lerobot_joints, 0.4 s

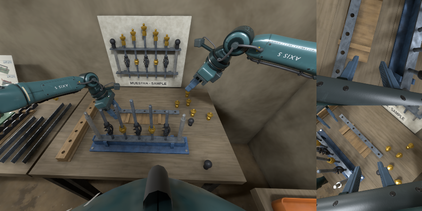R joints 100 47 -92 101 -85 64 -4, 531 -135 280, 32 38 -87, 84 -55 7, 40. L joints 84 41 -102 71 -69 64 -67, 556 214 92, 1 -35 -93, -100 0 0, 50. Torso joints 428. Base. Head 0 43. Camera 112 -1 561, 73 0 -69, 0 -100 0
{"right_j1.pos": 99.8, "right_j2.pos": 47.1, "right_j3.pos": -92.4, "right_j4.pos": 100.9, "right_j5.pos": -84.7, "right_j6.pos": 64.2, "right_j7.pos": -3.5, "right_grip.pos": 36, "left_j1.pos": 83.9, "left_j2.pos": 40.6, "left_j3.pos": -102.0, "left_j4.pos": 70.7, "left_j5.pos": -69.4, "left_j6.pos": 63.6, "left_j7.pos": -66.7, "left_grip.pos": 46, "t1.pos": 427.8, "forward.pos": 0.0, "left.pos": 0.0, "turn_left.pos": 0.0, "pan.pos": -0.1, "tilt.pos": 43.3}

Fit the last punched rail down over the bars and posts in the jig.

{"right_j1.pos": 90.4, "right_j2.pos": 44.1, "right_j3.pos": -93.7, "right_j4.pos": 87.7, "right_j5.pos": -78.8, "right_j6.pos": 64.5, "right_j7.pos": -32.4, "right_grip.pos": 36, "left_j1.pos": 82.7, "left_j2.pos": 38.7, "left_j3.pos": -101.9, "left_j4.pos": 68.2, "left_j5.pos": -69.4, "left_j6.pos": 63.8, "left_j7.pos": -69.3, "left_grip.pos": 46, "t1.pos": 427.0, "forward.pos": 0.1, "left.pos": 0.0, "turn_left.pos": 0.0, "pan.pos": -0.1, "tilt.pos": 43.2}
